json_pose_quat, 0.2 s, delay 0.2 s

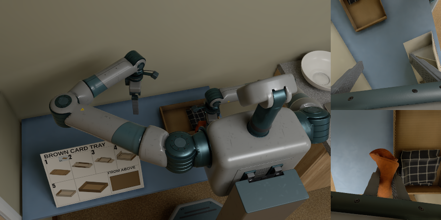R 426 -39 106, -1 0 -100, 99 -17 -1, 26. L 523 301 319, 0 0 -100, -97 26 0, 128. Base. Camera -386 438 1550, 55 -17 -82, -24 -97 4
{"right": {"position": [0.426, -0.039, 0.106], "rotation": [0.002, -0.765, -0.644, 0.004], "gripper": 0.026}, "left": {"position": [0.523, 0.301, 0.319], "rotation": [0.002, 0.610, -0.792, -0.001], "gripper": 0.128}, "base": [0.000, 0.000, 0.000]}

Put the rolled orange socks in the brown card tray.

{"right": {"position": [0.465, 0.004, 0.109], "rotation": [0.001, -0.745, -0.667, 0.001], "gripper": 0.025}}
